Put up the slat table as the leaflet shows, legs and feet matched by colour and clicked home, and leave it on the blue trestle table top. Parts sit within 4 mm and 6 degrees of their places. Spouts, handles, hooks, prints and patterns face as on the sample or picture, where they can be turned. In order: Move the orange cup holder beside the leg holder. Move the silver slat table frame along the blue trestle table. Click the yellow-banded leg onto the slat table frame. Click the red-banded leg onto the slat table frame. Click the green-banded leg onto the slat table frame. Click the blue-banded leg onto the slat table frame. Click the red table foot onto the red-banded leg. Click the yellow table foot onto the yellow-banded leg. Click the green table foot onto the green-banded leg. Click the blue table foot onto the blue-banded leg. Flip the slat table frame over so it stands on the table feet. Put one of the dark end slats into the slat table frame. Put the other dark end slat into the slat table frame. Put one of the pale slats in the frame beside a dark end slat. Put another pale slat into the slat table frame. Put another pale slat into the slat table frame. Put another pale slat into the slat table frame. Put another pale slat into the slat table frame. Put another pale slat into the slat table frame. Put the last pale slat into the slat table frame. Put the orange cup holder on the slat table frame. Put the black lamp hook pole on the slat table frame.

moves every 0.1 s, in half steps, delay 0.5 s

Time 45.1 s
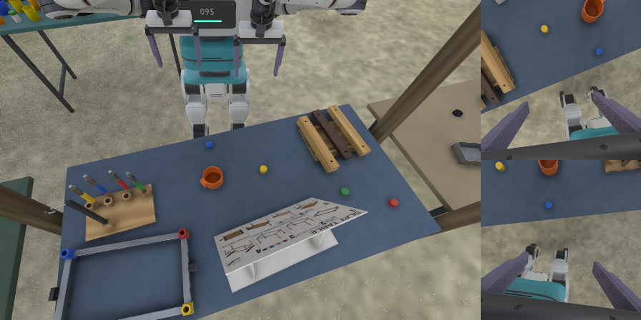C560 R451639427500600500400500496128e377585423 L519640419500600500400500496128e590587442

hold
B501500497
B503500489
B506500478
L498500498 B508500468
B511499458
R498500500 B514499448
B516499440
B517499434
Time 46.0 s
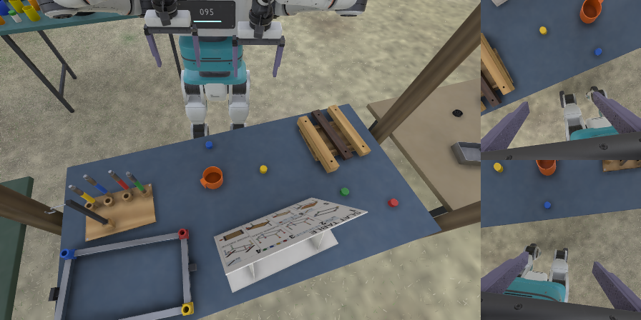C560 R449639427500600500400500498128e376585424 L518640417500600500400500498128e589587440

L498500500 B519499429
B520499425
B520499423
B520498422
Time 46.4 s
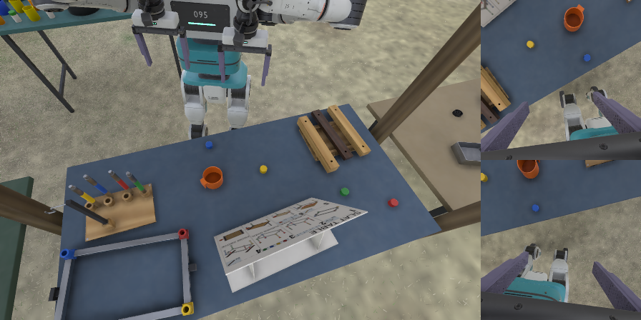C560 R439639426500600500401500512128e367585432 L505640406500600500401500512128e580587422

B520498422
B520499424
B519499428
B517499434
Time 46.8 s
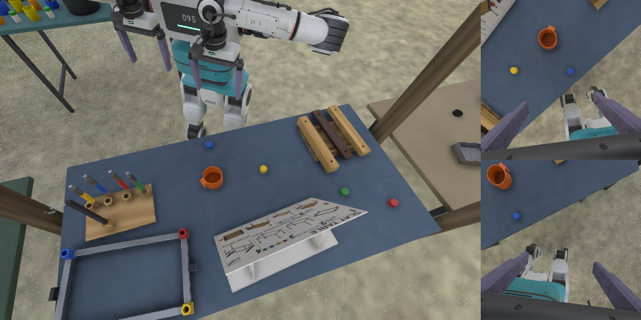C560 R423639427500600500406500533128e355585449 L483640393500600500406500534128e560587392

B516499441
B514499449
B511499457
L502500500 B508500466
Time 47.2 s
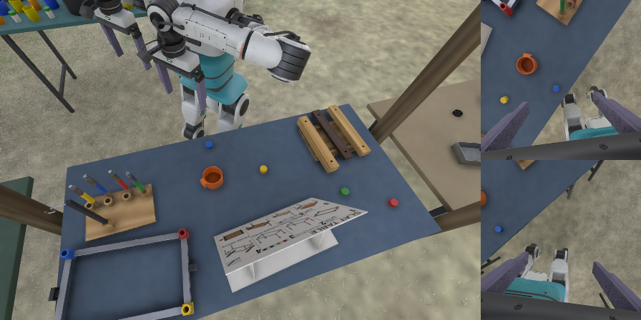C560 R407639432500600500416500555128e345585469 L457640385500600500416500555128e532587366

B506500477
B503500488
R502500498 L502500498 B502500499
B502500510
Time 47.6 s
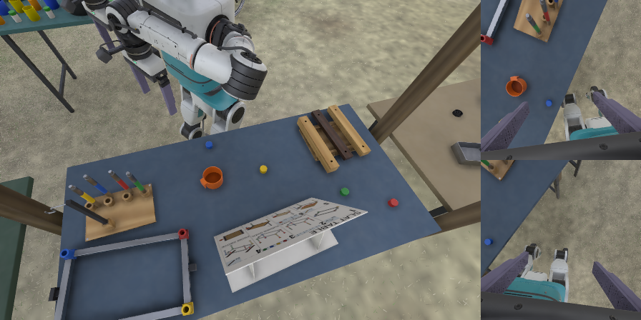C560 R395639438500600500427500568128e341585487 L437640383500600500427500568128e506587351

B505500521
B508500531
B511501541
R500500498 B513501549
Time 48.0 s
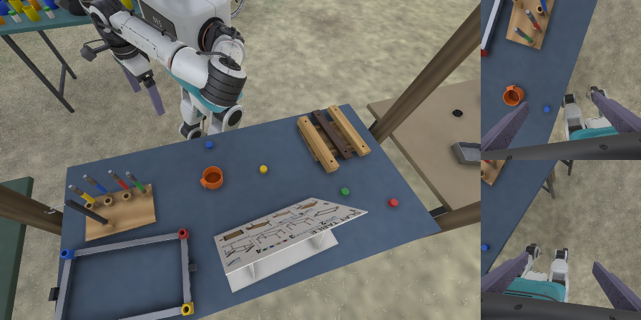C560 R392639441500600500431500573128e341585494 L430640383500600500431500573128e494587346

L504500500 B515501557
L502500500 B516501564
B518501570
B519501574
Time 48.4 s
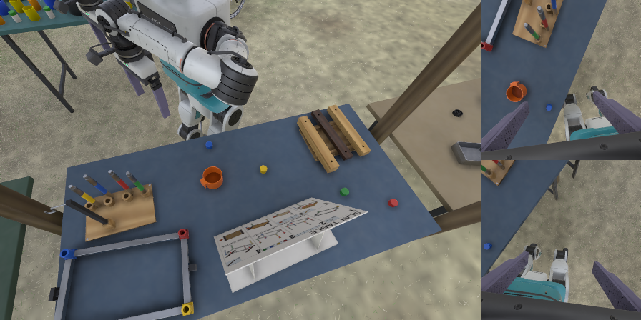C560 R393639434500600500426500567128e338585485 L435640380500600500426500567128e500587347

B520501577
L502500500 B520502579
R502500500 B520502579
B519501577
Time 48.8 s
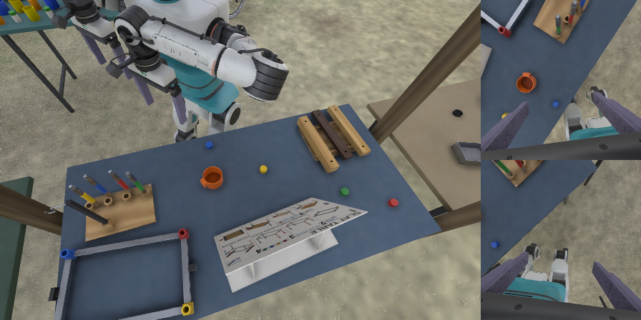C560 R396639417500600500415500553128e334585459 L448640371500600500415500553128e517587350

B519501574
B518501569
B516501564
R500500500 B514501557
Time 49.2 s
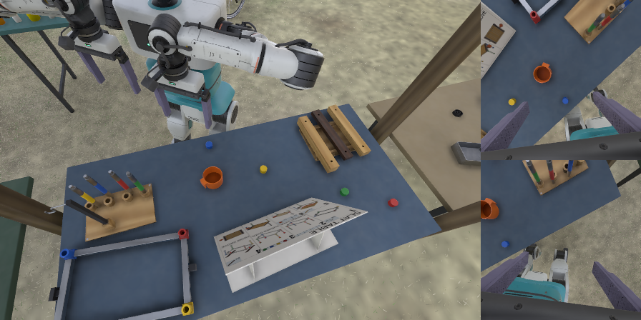C560 R405639396500600500405500531128e334585423 L467640364500600500405500531128e538587360

B512501549
L498500500 B510500540
R498500500 B508500531
B506500520
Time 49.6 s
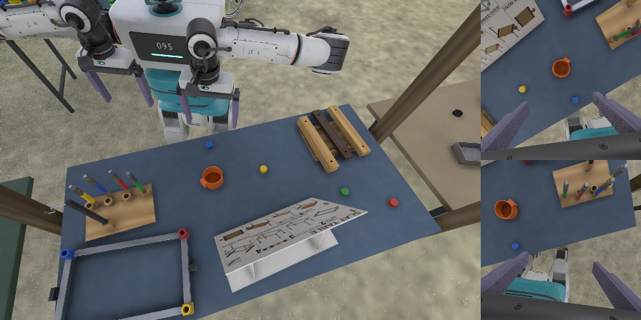C560 R418639379500600500400500510128e343585389 L485640361499600500400499510128e556587373

B503500509
L498500500
hold
hold
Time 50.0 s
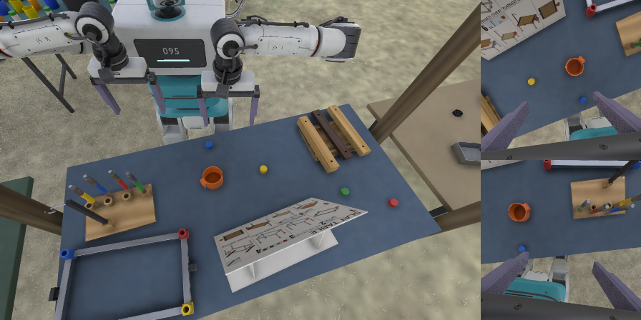C560 R428639370500600500400500495128e354585367 L497640362499600500400499495128e566587385

R500500500
hold
hold
R516518495500506500475 L522494500496500500500
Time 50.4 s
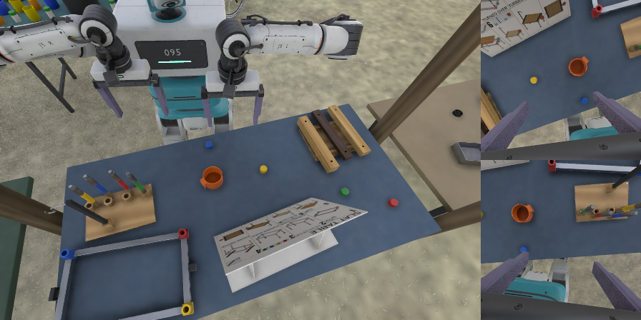C560 R430639368500600500400500493128e356585362 L499640362500600500400500493128e568587388

R533538487500514500500 L546486500490500499500
R552558481500522500500 L574478499486500499500
R562570476500526500500 L590472498484500497500
R566578474500528500500 L592472500482500498500
R568580472500530498500 L586474500482500498500
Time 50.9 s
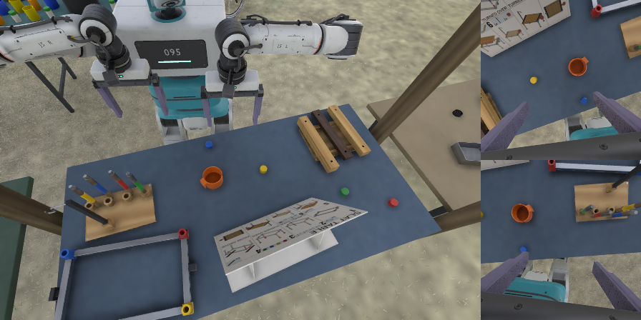C560 R430639368500600500400500493128e356585362 L499640362500600500400500493128e568587387

R570580473498530498500 L566478500488500497500
R570580473498530498500 L544486500492500497500
R568580472500530498500e569530484 L522494498
R568580472500530498500
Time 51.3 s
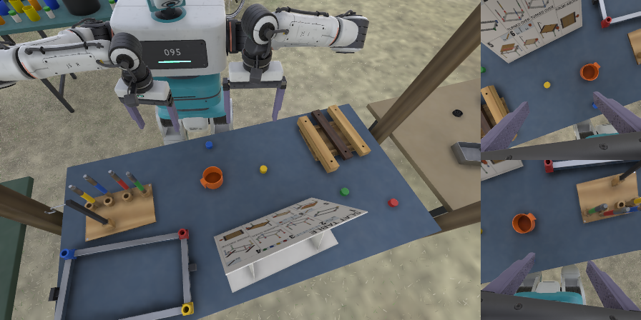C560 R442652364499600501401499510103e366588357 L516635362500599488400499493128e578591400

R568580472498530498500
R568580474498528498500
R564578476498528498500
R556572477500526498500
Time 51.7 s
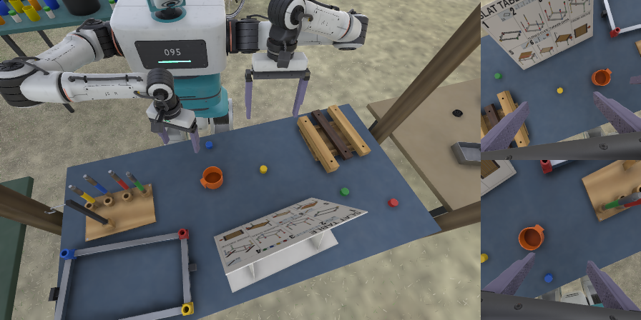C560 R457670358500600501405499533103e381595350 L529631362501598479400500493128e585597412

R541556482500520498500
R523540490498514498500
R512522495
hold
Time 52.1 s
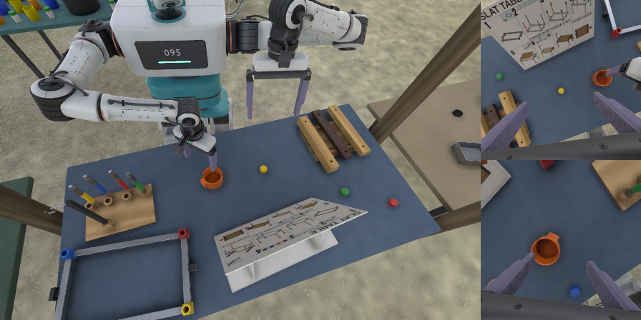C560 R471688352500600500415499552103e396604348 L529631362502598479400500493128e585597413

R500500500500500500500
hold
R500502500
R500514500500496500500
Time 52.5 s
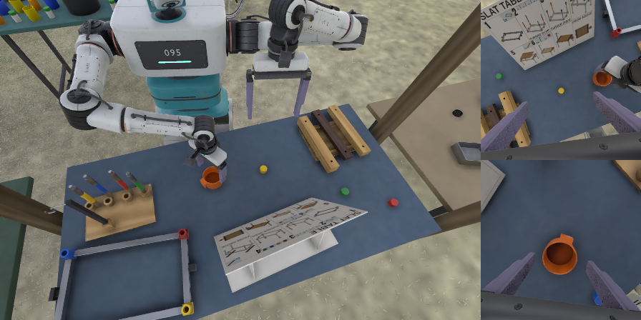C560 R479699349500600500423500563103e406612349 L529631361502598479400500493128e585597413

R500532498500494500500
R500546500e504518502
R500550500
R500542500
R500528500
R500514500
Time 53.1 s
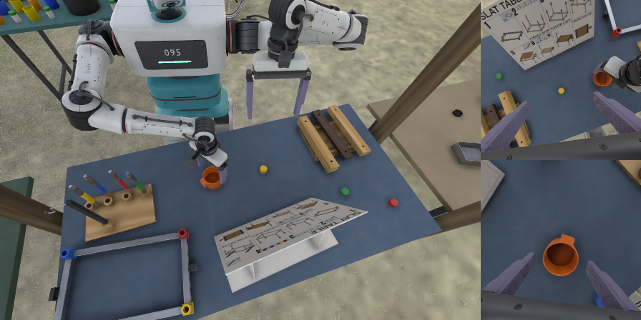C560 R479701349500600500422500563103e407613349 L529631362502598479400500493128e585597413

hold
hold
hold
R500498500500498500468
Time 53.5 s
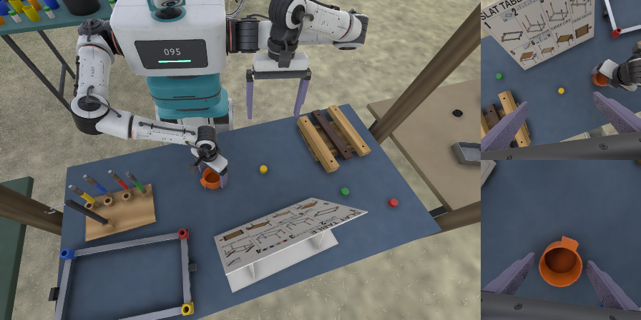C560 R479710349500600500421500562103e408618349 L529631362502598479400500493128e585597413

hold
R500500500
hold
hold
hold
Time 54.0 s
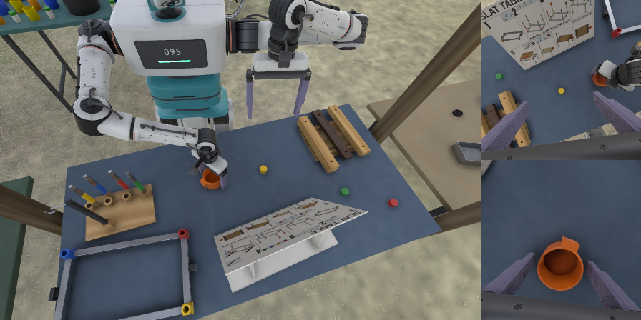C560 R479712349500600500421500562103e408620349 L529631362502598479400500493128e585597413

R500494500
R500482500
R492472501500496500500
R474470504500486500500
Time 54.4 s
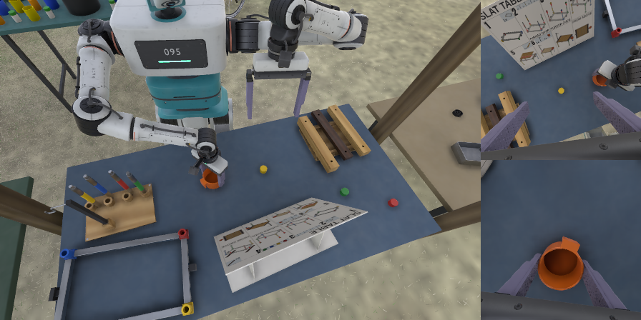C560 R479712349500600500421500561075e408619349 L529631362502598479400500493128e585597413

R455472510500476500500
R437474514500468500500e441472491 Le500502500
R429478517502466500500e431474494
R425484517502466502500e432480498
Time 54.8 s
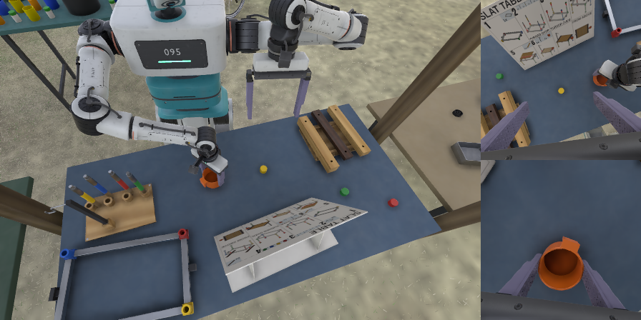C560 R479710349500600500420500561075e408619349 L529631361502598479400500493128e585597413

R425488515500466502500e434480502
R425488515500464502500e434478506
R425488517500464502500 Le500494504
R423490519502466502500
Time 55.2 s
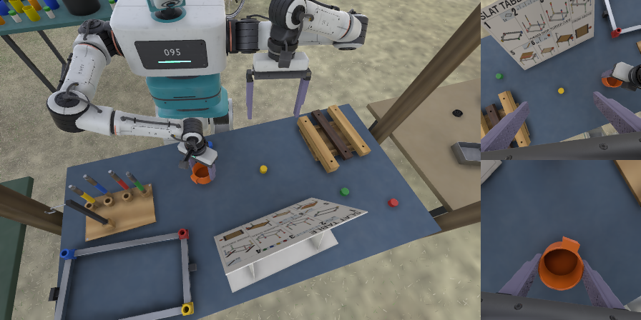C560 R468704351501600499410501544075e398613348 L529631362501598479400500493128e585597413

R423492517502466502500
R423496515500466502500
R425500515500466502500
R425506517500466500500
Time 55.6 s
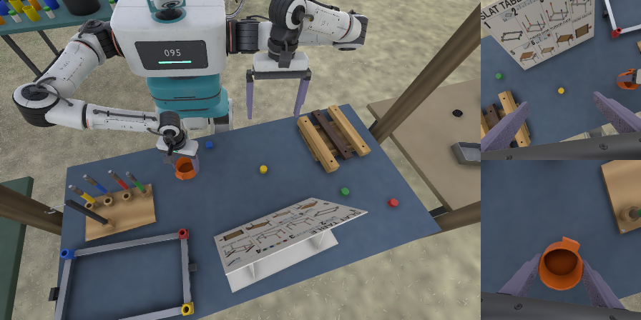C560 R452701355501600499402501518075e383609348 L529631361502598479400500493128e585597413

R431518516500468500500
R443532513500470502500
R461538508500474502500
R480532504500482502500
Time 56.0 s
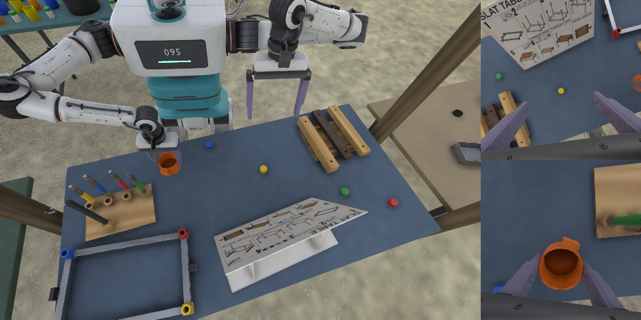C560 R435699358501600500400501492075e366606352 L529631361502598479400500493128e585597413

R492522503500490500500
R500510500500496500500
hold
hold
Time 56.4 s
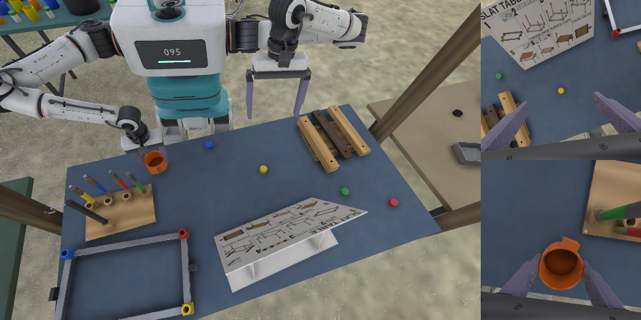C560 R421704362500600500405500468075e352607358 L529631362502598479400500493128e585597413

hold
R500510500e504502498
R500520500e508504495
R500520500
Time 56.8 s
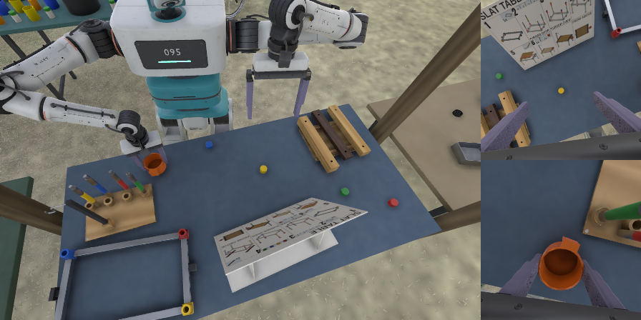C560 R420708362500600500408500462075e351610359 L529631362502598479400500493128e585596413

R500512500500500500516
R500506500
hold
hold
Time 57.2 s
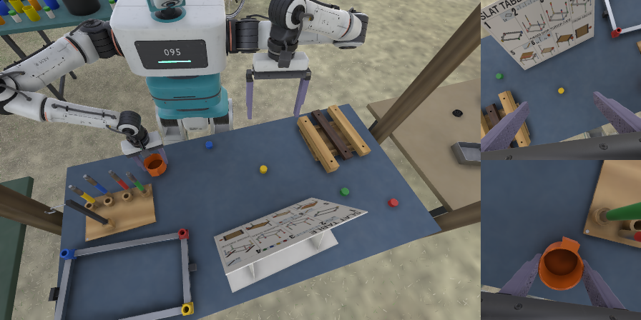C560 R420710362500600500408500462075e351610359 L529631362502598479400500493128e585597413

hold
hold
hold
hold
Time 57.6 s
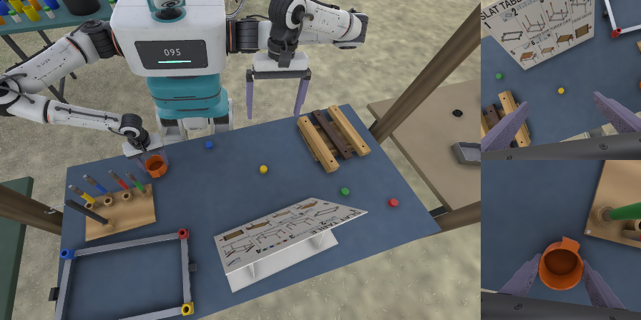C560 R420712362500600500408500462076e352611358 L529631362502598479400500493128e585597413

R500488500 L486512483498498500460
R500474500 L473528464496498500460
R500458498 L457542446494498501460
R500444500 L446550433492498501460
R500428500498502500500 L441556425492498501460
R500412498 L441556423492498501462
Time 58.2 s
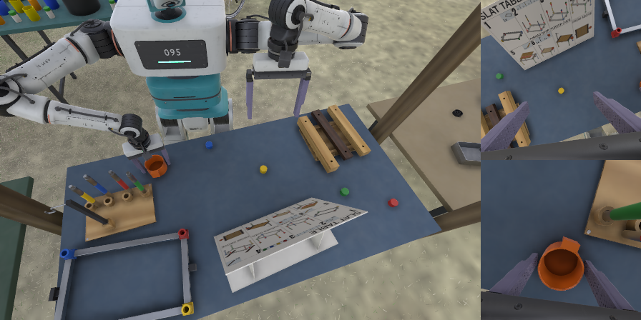C560 R420712362500600500408500462091e352612358 L528631361502598479400500493128e585597413

R500400500500502500500e482442524 L441556423492498501500e460498431
R498396498500504498460e481438530 L441556425490498499500
R487396485498504498460e473450537 L441556425490496499500
R473402472498504500460 L439556423490496501500
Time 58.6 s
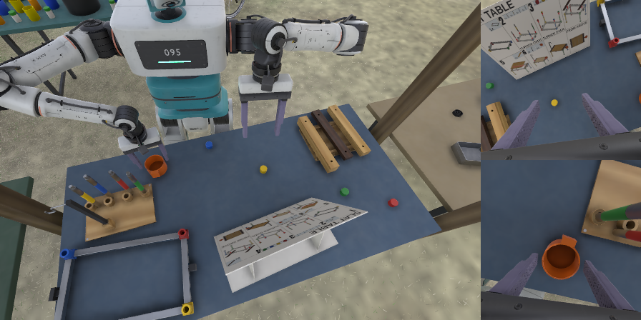C560 R420701362500600500407500462091e350607359 L518641349502597475400500491074e581596403

R460416456 L439556421490498501500
R448430441500504500473 L441556423490498501500
R437442431498504500500 L441556423490498499500
R433454428498504500500 L441556423490498499500
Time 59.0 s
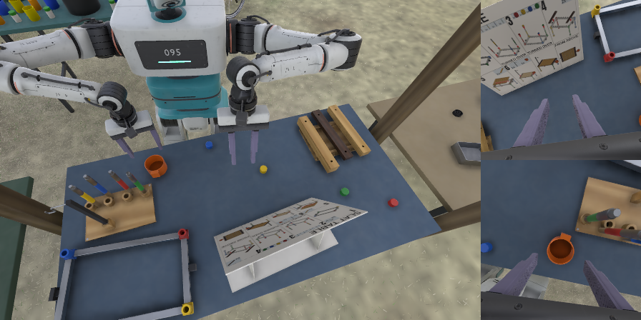C560 R419679361501600498407500464091e346595365 L506654332504595470401500489046e572595388

R431462424498504500500 L441556423490498501500
R432466420498504500500 L443556423492498501500
R434466418e495496509 L443556423492498499500e420530463
R436468418496504502500 L441556423490496499500e417528468
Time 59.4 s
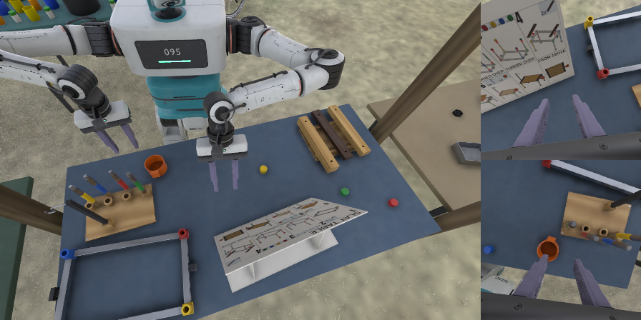C560 R410662351502600497406501467051e338590374 L492666316505593465401500487046e559599374

R442468415496504502500 L441556423490496499500
R446466411496504500500 L443556423490498501500
R447466408496504500500 L447556427490498501500
R451468408496504500500 L452554434492498499500
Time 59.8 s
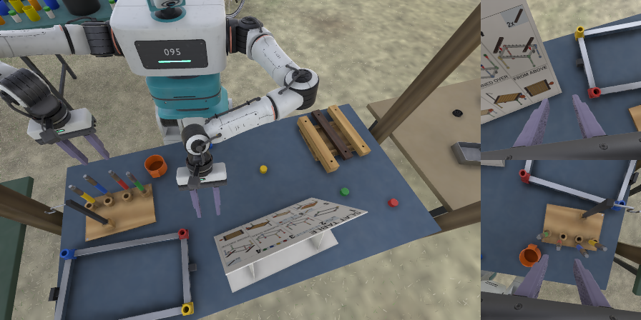C560 R395653334503600496405501469050e332592380 L479679299506591460401500486046e543607363

R455468406496504500500e544484460 L464546453492498499500
R457470404496504502500e556482455 L479534470
R461478405496504502500e562490454 L493518485
R465490409e573500447
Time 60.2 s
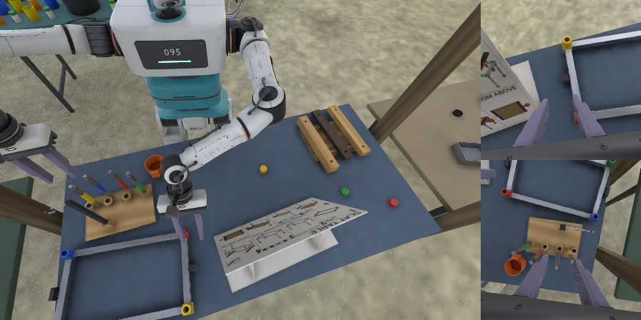C560 R382645315503600495404501472050e334591378 L467691283507589455401500483046e524615357

R466514417496502500500e570512451
R471540426494504501500
R479570448
R491594473496504502500
